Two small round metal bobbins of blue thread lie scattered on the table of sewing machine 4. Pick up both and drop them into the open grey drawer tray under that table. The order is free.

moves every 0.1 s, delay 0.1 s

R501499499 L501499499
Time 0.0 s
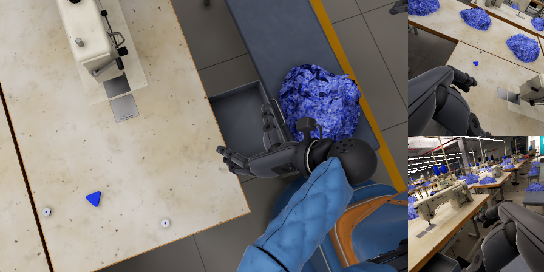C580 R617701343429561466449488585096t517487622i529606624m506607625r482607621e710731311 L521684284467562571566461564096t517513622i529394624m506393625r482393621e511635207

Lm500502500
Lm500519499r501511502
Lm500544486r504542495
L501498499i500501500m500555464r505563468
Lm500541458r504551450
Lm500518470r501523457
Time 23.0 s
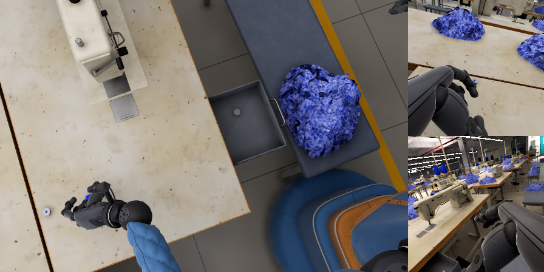C580 R617701343429561466449488585096t517487622i529606624m506607625r482607621e710731311 L421753257462571559575487564019t518478608i526429610m506456575r487460566e503679194

hold
hold
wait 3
L502497501
hold
hold
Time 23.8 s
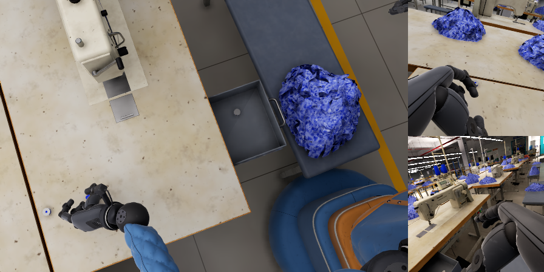C580 R617701343429561465449488585096t517487622i529606624m506607625r482607621e711731311 L420753257461571559575487565019t518478608i526429610m506456575r487460566e503679194

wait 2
R501498499
Re497502505 Le500504499
R502498499e496505507 L502497499e500506498
Re496506508 Le501508496
Re496505510 L501496499e501509496
R501498499e495506511 Le501511496
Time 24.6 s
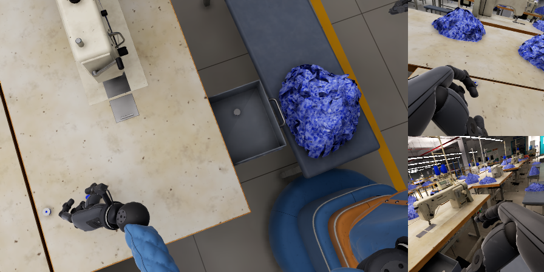C580 R617700343429561466449488585096t517487622i529606624m506607625r482607621e709734315 L421753257461571559575487564019t518478608i526429610m506456575r487460566e504682192

Re494507512 Le501512495
Re493508514 Le501514495
Re492509515 Le502515495
R502497499e491509516 L501497500e502516495
Re491508517 Le502517495
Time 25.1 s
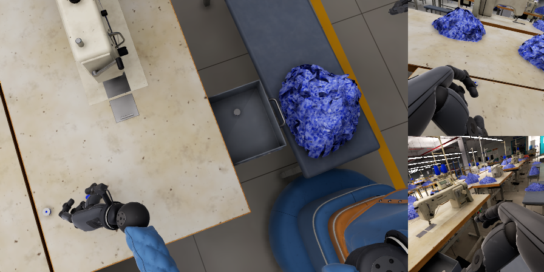C580 R617700343429561466449488585096t517487622i529606624m506607625r482607621e706738322 L421753257461571559575487565019t518478608i526429610m506456575r487460566e505689188

Re491508517 Le502518496
Re491507517 Le502518497
Re491507517 Le502517497
Re491507517 Le502517498
Re491506517 Le502518499
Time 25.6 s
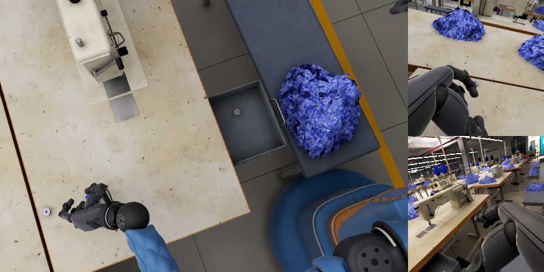C580 R617700343429561466449488585096t517487622i529606624m506607625r482607621e701743332 L421753257461571559575487565019t518478608i526429610m506456575r487460566e507699185

Re491506517 Le502518499
Re490506517 Le502518500
R501499499e490505517 Le502518500
Re490505516 L501498500e501519501
Re490504515 Le501518502
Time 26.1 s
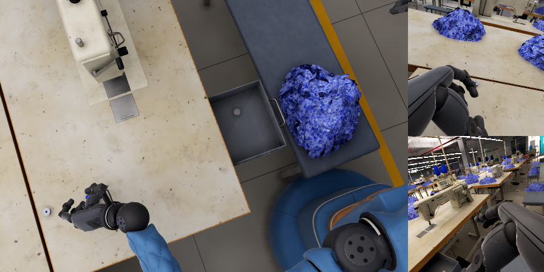C580 R617700343429561466449488585096t517487622i529606624m506607625r482607621e696745341 L421753257461571559575487565019t518478608i526429610m506456575r487460566e508709184

R502499499e491504515 Le501516502
Re493503512 Le501514502
R501499500e494503509 L501499500e500512503
R501499499e495502507 Le499509503
Re496503505
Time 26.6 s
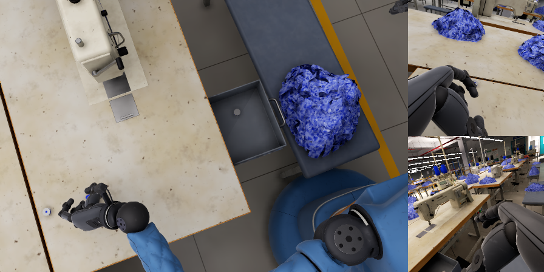C580 R617700343429561466449488585096t517487622i529606624m506607625r482607621e693746347 L421753257461571559575487565019t518478608i526429610m506456575r487460566e509715184

hold
L501499500
L501499499
hold
hold
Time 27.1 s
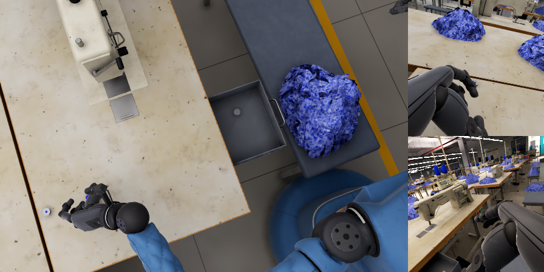C580 R617700343429561466449488585096t517487622i529606624m506607625r482607621e692746348 L420753257461571559575487565019t518478608i526429610m506456575r487460566e509716184

hold
L494499496498499499500
L486499491496498498500
L478501487495498496500
L473503483494497495500e488507520
L470507482492496495500
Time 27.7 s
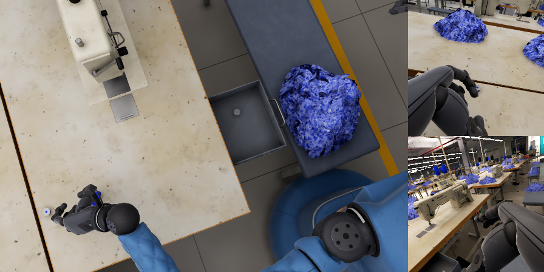C580 R617700343429561466449488585096t517487622i529606624m506607625r482607621e692746348 L414754253463575555573488567019t518478608i526429610m506456575r487460566e507716188

L469509482492496495500
L473510483493497496500
L478510485494497496500
L484508490495497497500
L490506494496498499500
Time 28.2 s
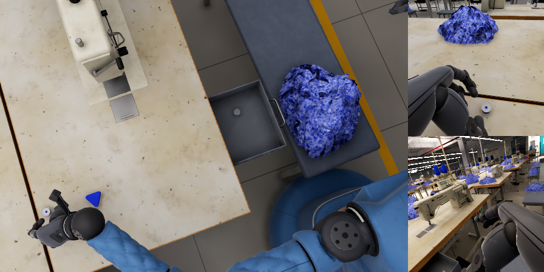C580 R617700343429561466449488585096t517487622i529606624m506607625r482607621e692746348 L398760243468585541568490573019t518478608i526429610m506456575r487460566e499720204

L496502496498499500500
hold
hold
hold
L499505502499500499500
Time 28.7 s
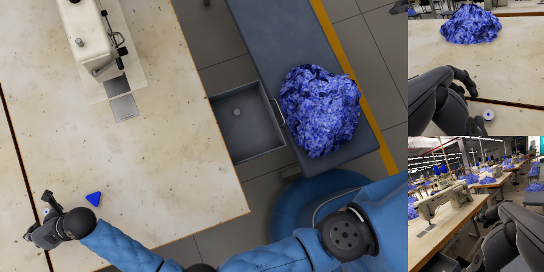C580 R617700343429561466449488585096t517487622i529606624m506607625r482607621e692746348 L396762242468587539567492574019t518478608i526429610m506456575r487460566e499720206

L497512504498500498500
L496515506497500498500
L496513505497500499500
L497511505
L498509503
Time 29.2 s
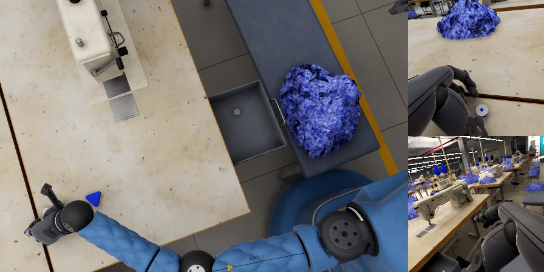C580 R616701343429561465449488585096t517487622i529606623m506607625r482607621e692746348 L393770245471589535567493574019t518478608i526429610m506456575r487460566e497723214

L499506502
L500503502500500500500
L501501501
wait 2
Lt500495500i500505500
hold
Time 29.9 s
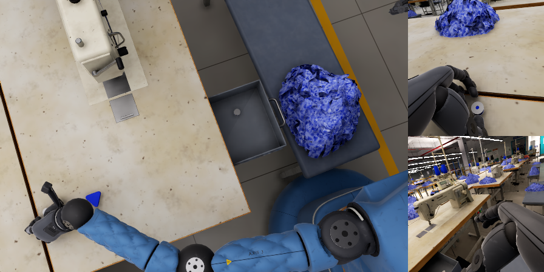C580 R617701343429561466449488585096t517487622i529606624m506607625r482607621e692747348 L393772246471589535567493574019t518478607i526430609m506456575r487460566e496723216

Li499505500
Li499505500
Li500505500
Lt499498500i500505500
Lt499497500i500505500
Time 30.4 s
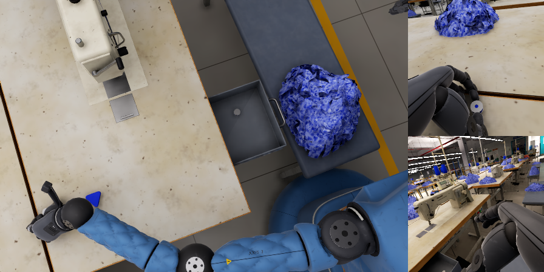C580 R617701343429561465449488585096t517487622i529606624m506607625r482607621e692746348 L393772246471589535567493574010t518474607i525438609m506456575r487460566e496723216

Lt499500500i500501500
Lt499498500i500502499m500500499r500500499
Lt500496499i500504498m500500497r500500497
L501497499t500495499i500505498
L501492499t500495499i500506497m500500497r500500497
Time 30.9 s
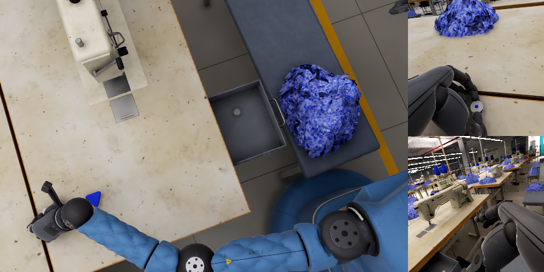C580 R617701343429561465449488585096t517487622i529606624m506607625r482607621e692746348 L393772246471589535567493574008t518472607i525440609m506456573r487460564e496723216

L502486500m500500497r500500497
L503482500500500500500t500498499i500504498m500500497
L505482500m500500497r500500497
L506483501i500504499m500500497r500499498
L506486502t501499500
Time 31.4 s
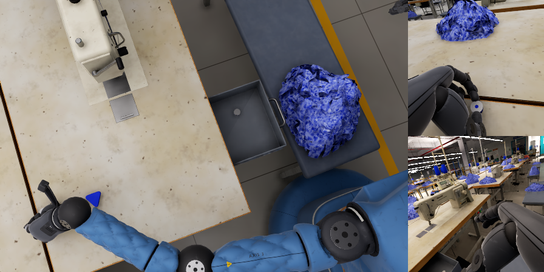C580 R617700343429561465449488585096t517487622i529606623m506607625r482607621e692746348 L393766246471589535567493574007t517471607i525439609m506456569r487460560e497722215

Lr500499500
hold
hold
hold
L510496507501500501500
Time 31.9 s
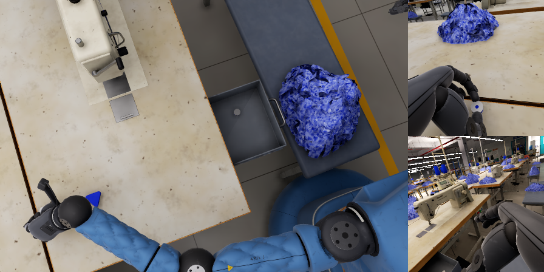C580 R617701343429561465449488585096t517487622i529606624m506607625r482607621e692746348 L394763247471589535567493574008t518472608i525440610m506456567r487459560e497721214

L519495516502501501500
L528493522502502501500
L534492527503502502500
L539491531504502502500t501498499i500504498
L542491532504502502500t501497498
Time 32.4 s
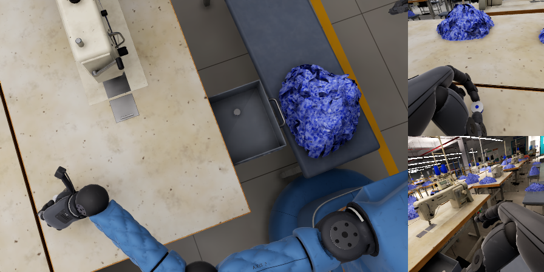C580 R617701343429561465449488585096t517487622i529606624m506607625r482607621e692746348 L405761256470587538568492573008t518472608i525440610m506456567r487459560e499720206

L544491532503503502500t501496498i500505497m500500499r500499499
L545491532504503502500m500500498r500499498
L545491532504503502500t500495498i499506497m500500497e499503499
L546492531504503502500i499507497r500500498
L546492531504502502500t501495498m500499499
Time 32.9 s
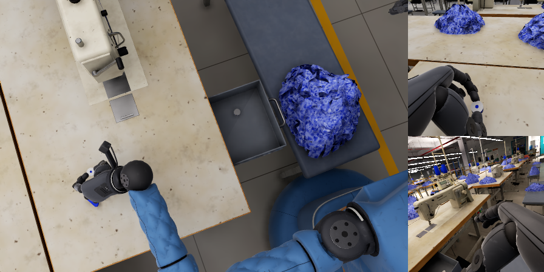C580 R617701343429561465449488585096t517487622i529606624m506607625r482607621e692747349 L431756275467582546572490568007t517471607i525440609m506456565r487458558e501719200

L547492529503502502500m500499499
L547493529503503502500
L547494528504503502500
L548495527504503502500
L549496526504503502500
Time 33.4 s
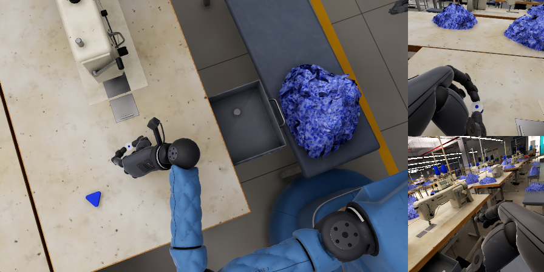C580 R617701343429561465449488585096t517487622i529606624m506607625r482607621e692746349 L456753291466577553576489564008t518471607i525440609m506455563r486458557e499720206

L549497525503502502500
L549499524503502502500
L550500523504503502500
L551502521503503502500i499506497r500499500e494505536
L551504519501505501500t501496499i499505497
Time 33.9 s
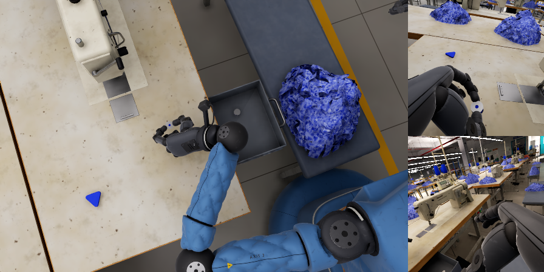C580 R617701343429561465449488585096t517487622i529606624m506607625r482607621e692746349 L483753304465572560579488560008t518471607i525440609m506455563r486458557e496723221

L550506519499508500500i499506497
L549512516498509499500i499505497
L549516514497510499500t501498499i500503498m500501501r500501501e502504538
L547521512496511499500m500501502r500501502e503501536
L544525510496511499500m500501503r500501502e505501535
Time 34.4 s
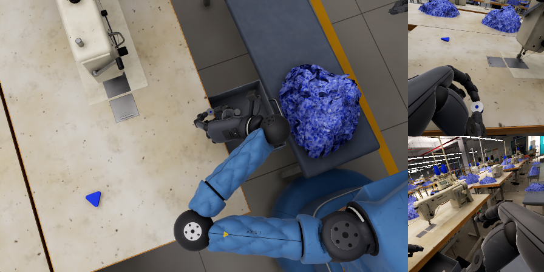C580 R617701343429561465449488585096t517487622i529606624m506607625r482607621e692746349 L508759313474574562586489549008t518471608i525440609m506455563r486457557e496725237

L539533507497510498500r500501502e505501531
L533539504497510498500e506501527
L526545501496511499500i500504498m500500501e505509519
L519547500496511499500e505516512
L512543499497509498500t501497499i500505498
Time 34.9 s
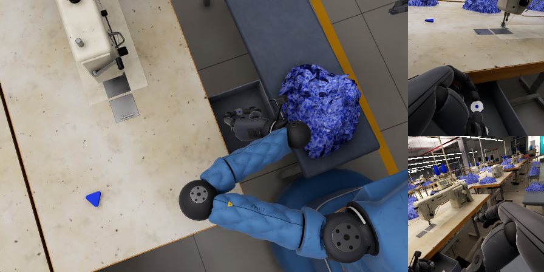C580 R617701343429561465449488585096t517487622i529606623m506607625r482607621e692746349 L529782317488579561595491530007t518471608i525439609m506456567r487459559e499729253

L506535499498507499500m500500499r500499499
L502525499498505499500t501496498i499506497m500499498r500499498
L501516499499504499500
L501507499t501498499i500504498m500500499
Lm500501501r500500501
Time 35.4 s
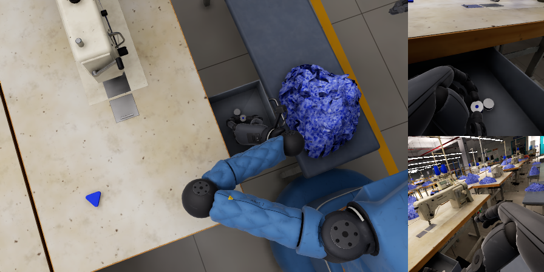C580 R617701343429561465449488585096t517487622i529606624m506607625r482607621e692746349 L532797316496581559597490520008t518471607i525440609m506455565r487458558e499734253

hold
Lm500500502r500501502
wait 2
L500498499
hold
L500499499
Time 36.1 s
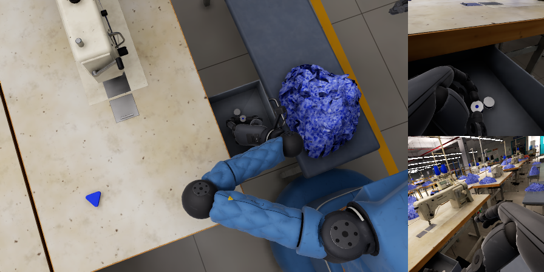C580 R617701343429561465449488585096t517487622i529606623m506607625r482607621e692746349 L531798316497581559597490520008t518471608i525439609m506456567r487459560e499734252

L500499499
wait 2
Lt500499500i500502499
Lt500499500i500501500
Lt500501500i500499500
Lt500502500i500498500
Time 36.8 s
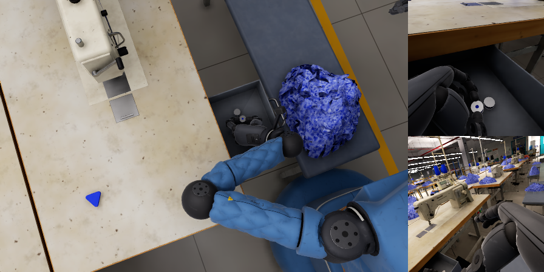C580 R617701343429561465449488585096t517487622i529606624m506607625r482607621e692746349 L531798316497581559597490520009t518472608i525439610m506456567r487459560e499734252

Lt500503500i500498499
Lt500503501i500497500
Lt500506500i501492500m500500503r500501503
Lt500503499m500501505r500501505
Lm500500505r500501505
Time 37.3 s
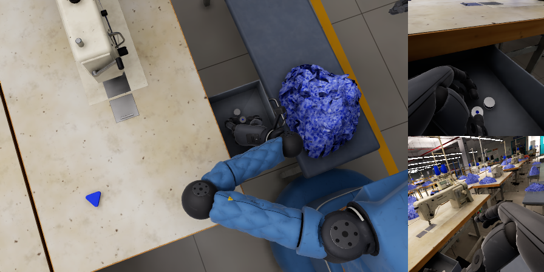C580 R617701343429561465449488585096t517487622i529606624m506607625r482607621e692746349 L531798316497581559597490520017t518478608i526432609m506456569r487459561e499734252

Lt499500500m500500504r500500504
Lm500500503
hold
L500497500
hold
L501497499
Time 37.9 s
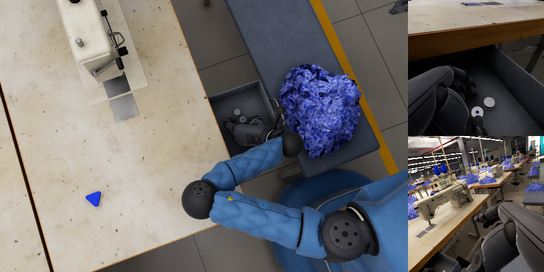C580 R617701343429561465449488585096t517487622i529606623m506607625r482607621e692746349 L531797316497581559597490520019t517478608i526429609m506456575r487460566e499734252

L501496499
L500492500
L500485501501499501500
L500475502503498501500
L500466504503498500500
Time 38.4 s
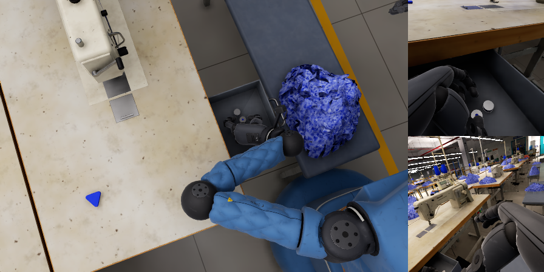C580 R617701343429561465449488585096t517487622i529606624m506607625r482607621e692746349 L531793317495580560597490521019t517478608i526429609m506456575r487460566e499732252

L499459505504498500500
L498454507505497501500e499480502
L498451509505497501500
L497451511504497501500
L496456512504497501500
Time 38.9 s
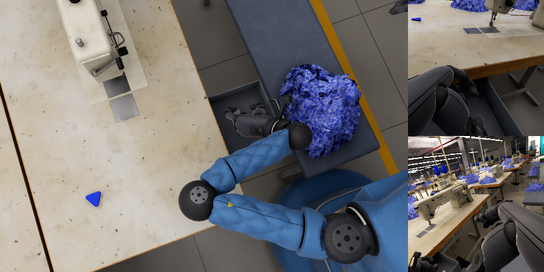C580 R617700343429561465449488585096t517487622i529606624m506607625r482607621e692746348 L530772320492575565596489524019t517478608i526429609m506456575r487460566e498724251

L496462513504497501500
L496470513504498500500e503485506
L497479512503499500500e503485506
L498487508e502487504
hold
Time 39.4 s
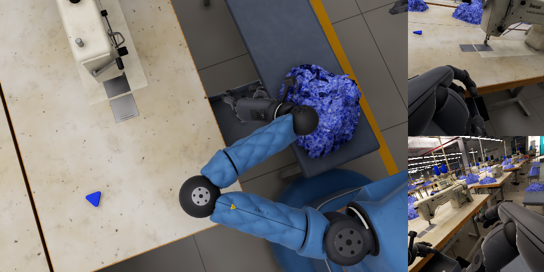C580 R617701343429561465449488585096t517487622i529606624m506607625r482607621e692746349 L527753328489571570595488528019t517478608i526429609m506456575r487460566e499714254

hold
hold
hold
hold
hold
hold
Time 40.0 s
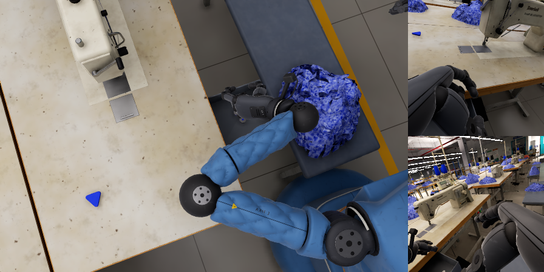C580 R617701343429561465449488585096t517487622i529606624m506607625r482607621e692746349 L527753328489571570595488528019t517478608i526429609m506456575r487460566e499713254

L500498499500499500500
hold
hold
hold
hold
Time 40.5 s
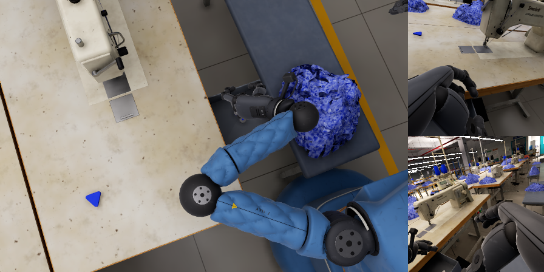C580 R617701343429561465449488585096t517487622i529606623m506607625r482607621e692746349 L527753328488571570595488528019t517478608i526429609m506456575r487460566e499713254

hold
hold
hold
hold
hold
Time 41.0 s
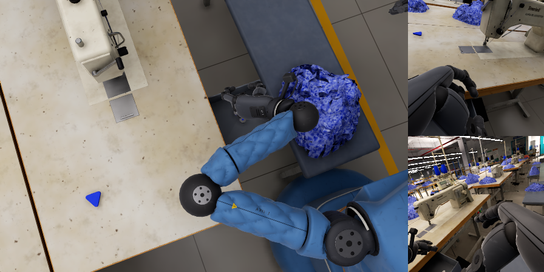C580 R617701343429561465449488585096t517487622i529606624m506607625r482607621e692746349 L527753328488571570595488528019t517478608i526429609m506456575r487460566e499713254

done
